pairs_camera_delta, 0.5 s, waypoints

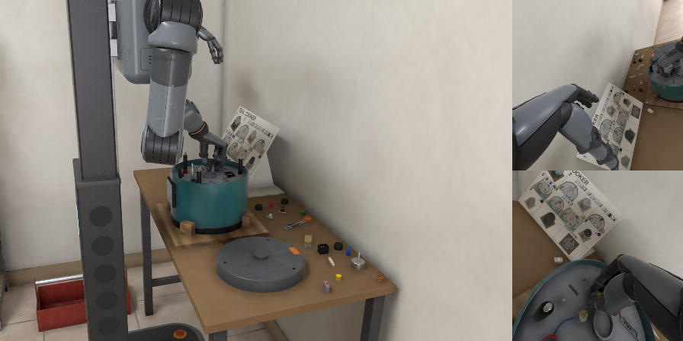R -145 -13 1555, -3 94 33, 80 -18 58, 6, tips 17 33 124, 24 55 124, 6 56 125, -14 43 57. L -205 -431 1810, -4 94 32, -95 -14 28, 96, tips 17 13 122, 29 -106 123, 6 -107 125, -18 -107 121. Base. Camera 682, 5 -94 -33

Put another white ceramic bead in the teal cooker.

R: position x=+0 y=+0 z=+0 grip=+13 thumb thumb_x=+0 thumb_y=-7 thumb_z=-1 index index_x=+1 index_y=+8 index_z=+0 middle middle_x=+0 middle_y=+8 middle_z=-1 ring ring_x=+0 ring_y=-1 ring_z=+2 | base forward=+0 left=+0 turn_left=+0.0
